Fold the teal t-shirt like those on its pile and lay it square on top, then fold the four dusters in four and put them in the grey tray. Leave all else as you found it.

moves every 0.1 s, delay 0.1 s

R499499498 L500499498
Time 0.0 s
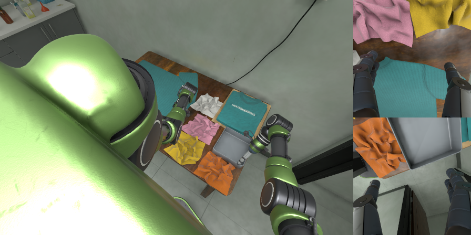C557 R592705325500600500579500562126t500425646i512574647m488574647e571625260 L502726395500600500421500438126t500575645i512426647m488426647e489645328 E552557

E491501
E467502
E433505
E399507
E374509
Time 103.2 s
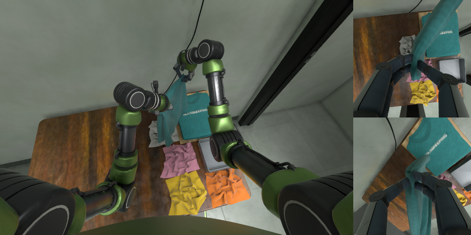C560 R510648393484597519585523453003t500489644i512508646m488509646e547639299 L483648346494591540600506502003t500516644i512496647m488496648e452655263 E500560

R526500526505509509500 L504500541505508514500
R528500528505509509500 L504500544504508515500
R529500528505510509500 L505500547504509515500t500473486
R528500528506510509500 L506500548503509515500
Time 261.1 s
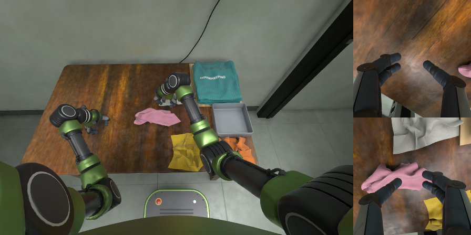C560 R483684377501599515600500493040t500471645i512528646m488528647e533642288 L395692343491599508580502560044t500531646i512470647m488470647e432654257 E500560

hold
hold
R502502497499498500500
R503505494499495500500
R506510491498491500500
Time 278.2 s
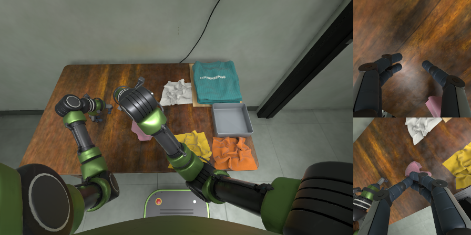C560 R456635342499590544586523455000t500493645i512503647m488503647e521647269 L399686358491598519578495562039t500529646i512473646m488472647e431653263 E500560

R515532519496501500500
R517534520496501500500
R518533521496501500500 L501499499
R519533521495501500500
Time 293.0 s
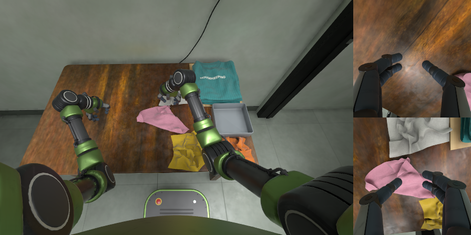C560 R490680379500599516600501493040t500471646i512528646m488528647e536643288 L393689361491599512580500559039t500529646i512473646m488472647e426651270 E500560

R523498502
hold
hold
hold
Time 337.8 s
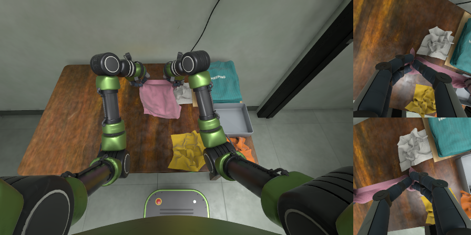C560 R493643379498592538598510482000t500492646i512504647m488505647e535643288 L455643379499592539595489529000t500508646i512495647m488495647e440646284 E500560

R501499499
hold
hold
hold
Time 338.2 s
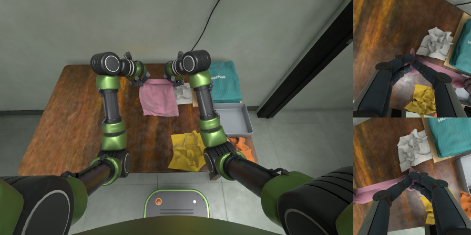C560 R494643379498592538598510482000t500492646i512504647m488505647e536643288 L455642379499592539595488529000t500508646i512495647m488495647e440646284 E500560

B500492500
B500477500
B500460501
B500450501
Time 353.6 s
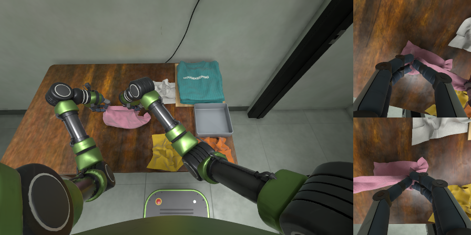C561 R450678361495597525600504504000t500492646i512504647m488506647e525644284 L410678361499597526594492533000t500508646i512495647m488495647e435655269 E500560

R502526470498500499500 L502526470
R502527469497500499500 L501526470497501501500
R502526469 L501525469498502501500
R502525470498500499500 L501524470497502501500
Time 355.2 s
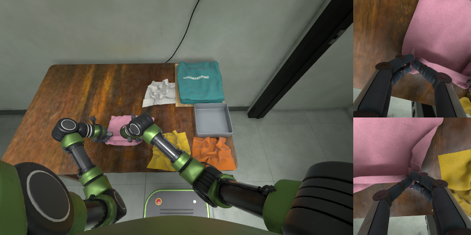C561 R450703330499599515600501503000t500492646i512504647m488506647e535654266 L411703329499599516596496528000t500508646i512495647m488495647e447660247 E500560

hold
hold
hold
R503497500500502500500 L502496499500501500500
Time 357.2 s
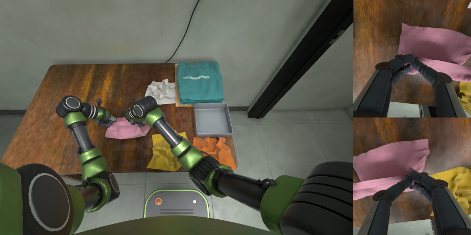C561 R455693350500599516600502492000t500492646i512504647m488505647e531650276 L415694349500599516599499511000t500508646i512495647m488495647e438657264 E500560

R504517522496500499500 L503515523497504501500
R504518520496500499500 L504517522497505501500
R504519518497500499500 L503518520497505501500
R504520517497500499500 L503519519497504501500
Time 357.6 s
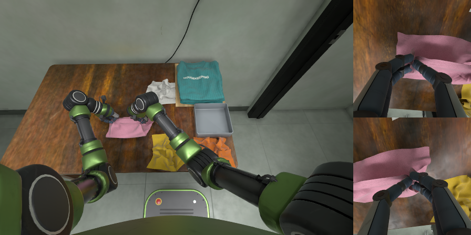C561 R456698355501599512600500492000t500492646i512504647m488505647e529647280 L416698356500599513600499507000t500508646i512495647m488495647e436655269 E500560

R503522515497499500500 L503521517497504501500
R503522513497499500500 L502522516497504501500
R503523511498498500500 L502522514498504501500
R503521509498498499500 L502521511498504502500
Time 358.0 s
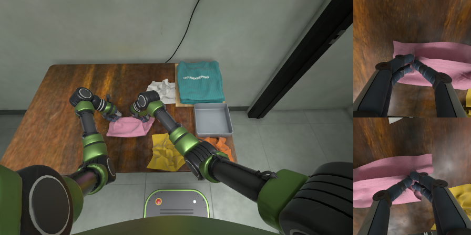C561 R456705360501600509600500493000t500492646i512504647m488505647e527644285 L416705361500600509600500502000t500508646i512495647m488495647e435653276 E500560

R502520506498498499500 L502519508498504502500
R503516504498499499500 L502516505498503502500
R503513502498499499500 L502513503
L502508501499501501500
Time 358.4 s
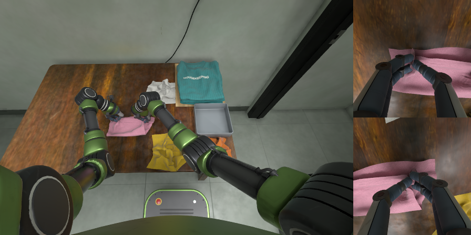C561 R456711363502600507600498495000t500492646i512504647m488505647e525640290 L417711364499600507600502498000t500508646i512495647m488495647e434651281 E500560

hold
R502502499
hold
hold
hold
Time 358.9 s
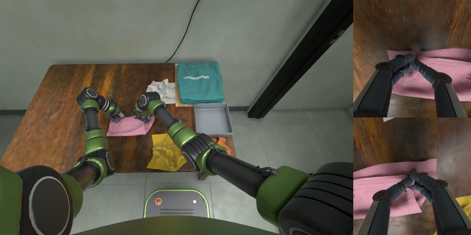C561 R456712363502600506600498495000t500492646i512504647m488505647e524639291 L417712364498600506600502498000t500508646i512495647m488495647e433650281 E500560

R502503500 L501503500
R502505501 L501505501
R502507501498500500500 L501507502498501500500
R502506501496500500500 L501506502496501501500
R502505501
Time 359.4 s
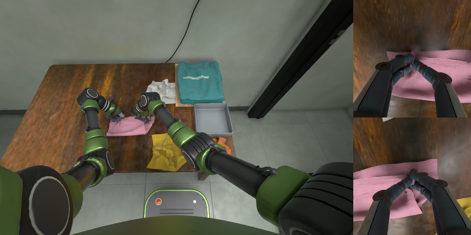C561 R456713363502600506600498495000t500492646i512504647m488505647e524638292 L417714365498600506600502498000t500508646i512495647m488495647e433650282 E500560

R502503500497500500500 L501502500497500501500
L501502499
hold
hold
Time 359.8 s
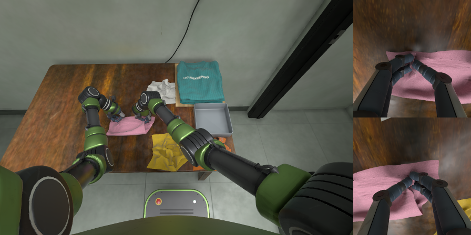C561 R456714364502600502600498495000t500492646i512504647m488505647e522636295 L417714365498600502600502498000t500508646i512495647m488495647e433649285 E500560

hold
R503501498t500510495i500494496m500493496 L499502499t500491496i500508496m500506497
R505501498t500498498i500506499m500505499 L498502499t500503498i500496498m500494499
R506501498500500500500t500484500i500519500m500518500 L497502499t500516500i500482499m500481500
R506501498t500480500i500522500m500522500 L496502499501500500500t500520500i500479499m500478500
R506500498501500500500t500479500i500521500m500520500 L497500499t500520501i500480501m500481501
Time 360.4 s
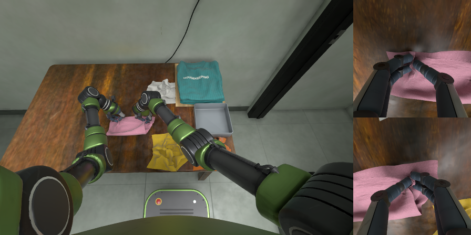C561 R457715364502600502600498495004t500488645i512508646m488510646e523636294 L416715365498600502600502498004t500512645i512491646m488491646e432648285 E500560

R506500498t500483500i500512500 L497500498t500517500i500489500m500490500
R505500498502500500500t500488500i500505500m500505500 L497500499501500500500t500512500
R505500499t500492500m500501500 L497500499t500508500i500499500
R505500498t500502500i500498500m500498500 L497500499502500500500t500504500i500501500m500501500
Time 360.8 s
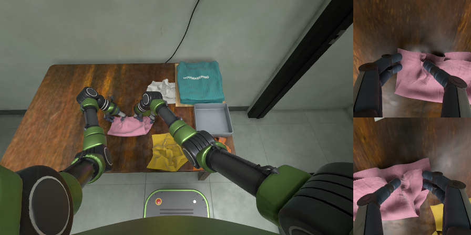C561 R459715364502600503600498495045t500466645i512528646m488529646e525638293 L414715365498600503600502498044t500534645i512472646m488473647e431648285 E500560

R506500499501500500500t500509499i500495499m500495499 L497500499t500494499i500504499m500504499
R506500499501500500500t500514498i500492498m500492498 L496500499t500488499i500507499m500507499
R506500499502500500500t500512498i500493498m500492498 L496500499501500501500t500486498i500508498m500508498
R505500499t500508499i500495499 L496499500501500501500m500507499
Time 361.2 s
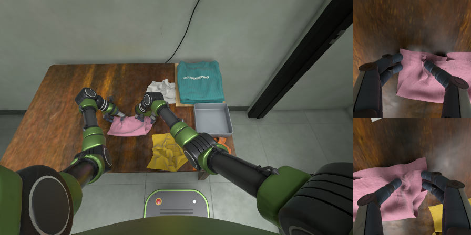C561 R460715364502600504600498495031t500475644i512522645m488524645e526640291 L413715365499600505600501498034t500528644i512476646m488477646e431648284 E500560

R505498498t500503500m500497500 L496498499i500504499
R505493498501500500500t500500501i500499501m500500501 L496493499502500500500t500499501i500502501
R506487498501500500500t500499501i500500501 L496487499t500501501i500500501m500500501
R509480499t500498501m500501501 L494480499502500500500t500502502m500499501
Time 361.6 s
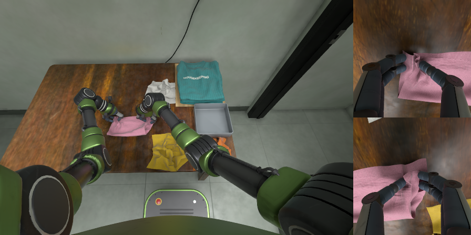C561 R462714363502600506600498495024t500479644i512519645m488520645e528642290 L411714365498600506600502498023t500522643i512481645m488482645e431649284 E500560

R511475499502500500500t500493501i500507501m500506501 L491475499
R512471498t500493501i500508501m500507501 L490471499t500506501i500491501m500491501
R510471498t500494501 L492470499501500500500m500491501
R507478498 L495477499
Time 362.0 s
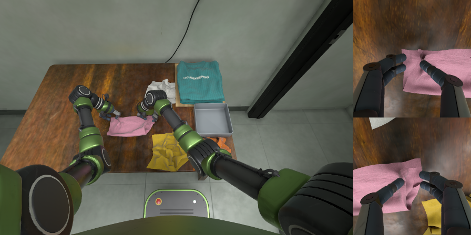C561 R464708363502600507600498495033t500474645i512524646m488524646e530644287 L409708365498600507600502498028t500525645i512479646m488480646e430649283 E500560

Ri500502500
hold
R501498499
hold
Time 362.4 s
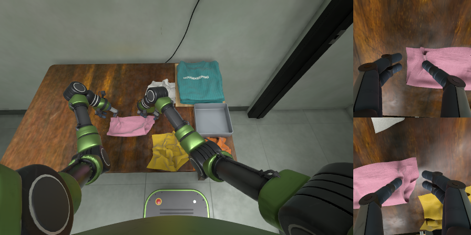C561 R466702363502600507600498495039t500471645i512527646m488527646e531645286 L408702365498600508600502498039t500529645i512472646m488473647e429648283 E500560

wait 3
L502499499
hold
hold
B501504500
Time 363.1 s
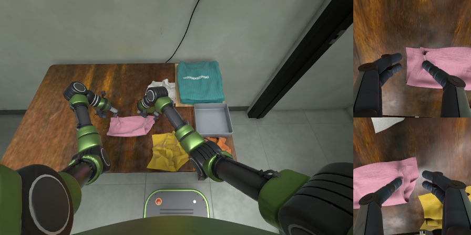C561 R466702363502600507600498495039t500471645i512528646m488527646e531645286 L408702365498600508600502498039t500529645i512472646m488473647e430649283 E500560

B503514500
B505528500
B507541501
B509550501
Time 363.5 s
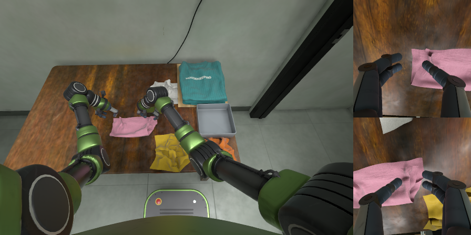C560 R457699365502600507600499494039t500471645i512528646m488527646e522642287 L399699367498600508600503497039t500529645i512472646m488473647e421645285 E500560

B509551501
B508546500
L503498499 B506535500
B504521500
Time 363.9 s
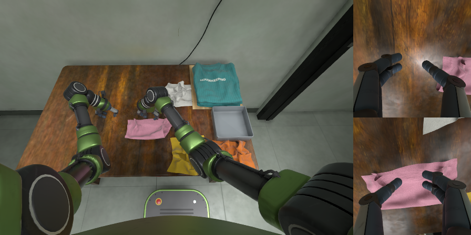C561 R461700362503600507600497497039t500471645i512528646m488527646e531642286 L404701363499600508600501500039t500529645i512472646m488473647e430646281 E500560

hold
hold
hold
hold
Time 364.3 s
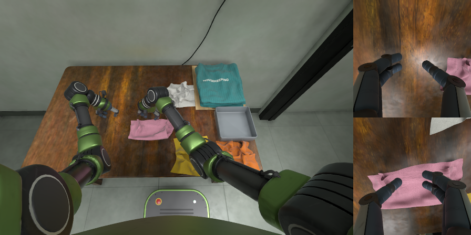C560 R466695364502600507600498495039t500471645i512528646m488527646e530638287 L408695366498600508600502497039t500529645i512472646m488473647e429642284 E500560

hold
hold
hold
hold
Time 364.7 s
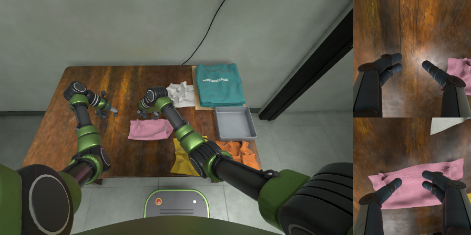C560 R464696364502600507600498495039t500471645i512528646m488527646e529638287 L406696367499600508600502497039t500529645i512472646m488473647e428642285 E500560

hold
hold
hold
hold
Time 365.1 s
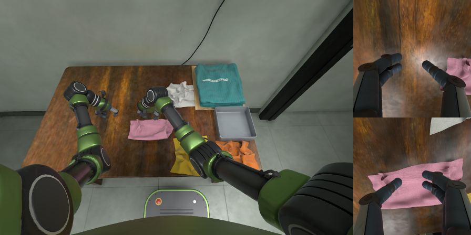C560 R465696364502600507600498495039t500471645i512528646m488527646e529638287 L407696367498600508600502497039t500529645i512472646m488473647e428642285 E500560

hold
R501500499499500500500 L505499494
R502500499498500500500 L509499487501500500500
R502501499497499500500 L515499480502499500500
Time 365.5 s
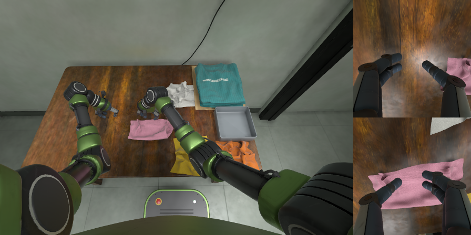C560 R465696364502600507600498495039t500471645i512528646m488527646e529638287 L407696366498600508600502497039t500529645i512472646m488473647e428642284 E500560

R502501499496499500500 L519499474503499500500
R502501500495499501500 L524499469503499500500
R502502500495499501500 L529499466503499500500
R503503500494499500500 L533500465503498500500
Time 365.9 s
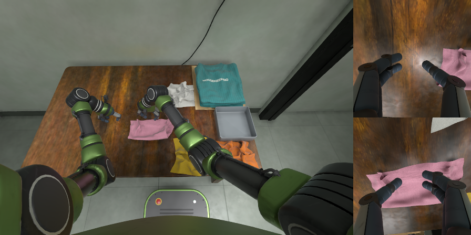C560 R465696364502600502600498496039t500471645i512528646m488527646e529637289 L413696358498599511600502498039t500529645i512472646m488473647e432646276 E500560

R502503499494498500500 L536500465503498501500
R502502499494498500500 L538500467503498501500
R502503499494498500500 L540500471503499501500
R502502500494499500500 L541501475
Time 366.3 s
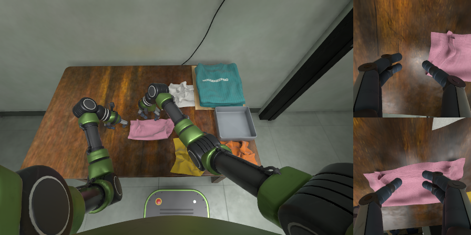C560 R465698364502600496600498498039t500471645i512528646m488527646e528634292 L424696348497599514600503500039t500529645i512472646m488473647e440651262 E500560

R502502500494499500500 L542501480502500500500
R502503500494499500500 L545502483502500501500
R502502500495499500500 L548502485
R502502499495499500500 L551503486502500501500
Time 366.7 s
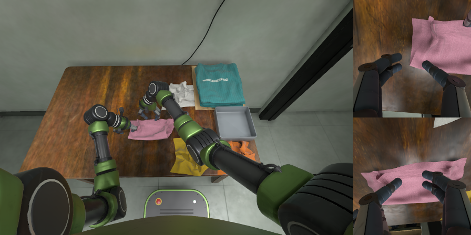C560 R465699364502599489600497499039t500471645i512528646m488527646e526631296 L437696342496599516600504501039t500529645i512472646m488473647e445653252 E500560

R502501499 L552504488501500501500
R501501499498499500500 L549505490501500501500
L544506493
L537506496
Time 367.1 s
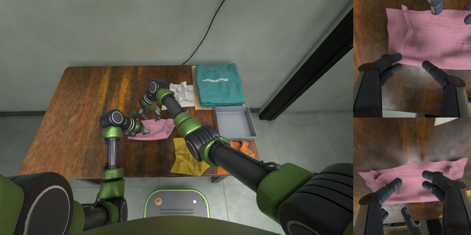C560 R466699364503599485600497500039t500471645i512528646m488527646e525629299 L454698338494598517600506501039t500529645i512472646m488473647e448653243 E500560

R501499499 L531507498
L526508500
R501499499 L522509501
R501502499 L516510501
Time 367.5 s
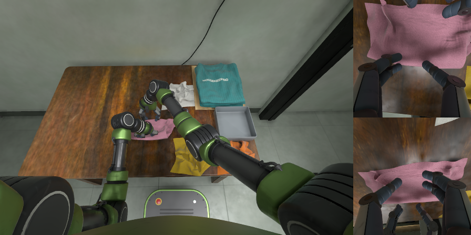C560 R466699364503599485600497501039t500471645i512528646m488527646e525629299 L463701338494598518600506501039t500529645i512472646m488473647e447653242 E500560

R501506499 L511510501
R501510499 L506511501
R500513499 L503511500
R500515499 L501511499
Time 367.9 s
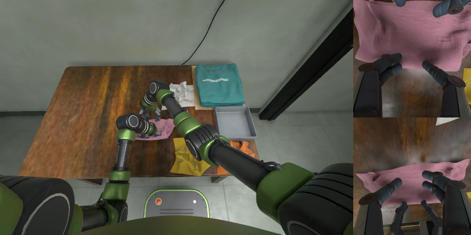C560 R466702364503599485600497501039t500471645i512528646m488527646e525628300 L466704339494598517600506501039t500529645i512472646m488473647e447653243 E500560

R501516499 L501509499
R501515499 L500508499
R501512499 L501506499
R501507499
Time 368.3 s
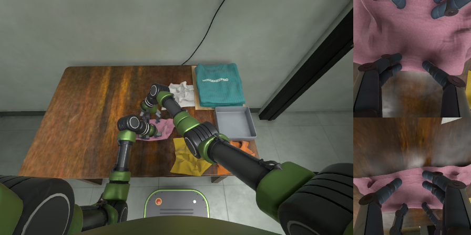C560 R466707364503599485600497501039t500471645i512528646m488527646e524626301 L466707339495598517600505501039t500529645i512472646m488473647e447653243 E500560

L501502499
hold
hold
Lt500501501
Rm500499500 Li500501500m500501500
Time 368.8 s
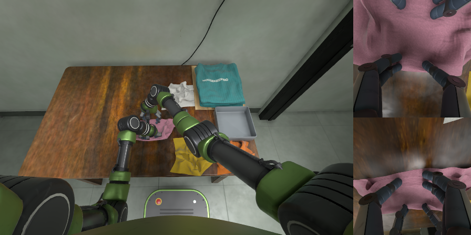C560 R466708365503599485600497501039t500471645i512528646m488527646e524626302 L466708339495598518600505501039t500528645i512472646m488472647e447653243 E500560

R500501499t500504500i500496500m500495500 L499501499t500496501i500505500m500505500
R499501499 L498501500
R497501499t500504500m500495500 L496501500t500495500m500505500
R496501499t500504500i500496500m500495500 L495502500t500494500i500505500m500505500
R496501498t500504500i500496500m500495500 L495502499t500494500m500505500
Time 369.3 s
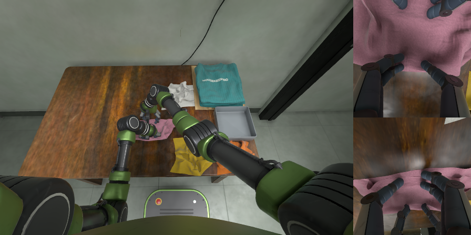C560 R465708365503599486600497501032t500475645i512525646m488522646e523625302 L465708339495598518600505501031t500525646i512477646m488477647e447653243 E500560

R496501498t500504500m500495500 L495501499t500494500i500504500m500505500
R496501498t500504500i500496500m500495500 L495501499t500494500i500504500m500505500
R496501498i500496500m500495500 L495501499t500494500i500504500m500505500
R496501498t500504500m500495500 L495501499t500494500i500504500m500505500
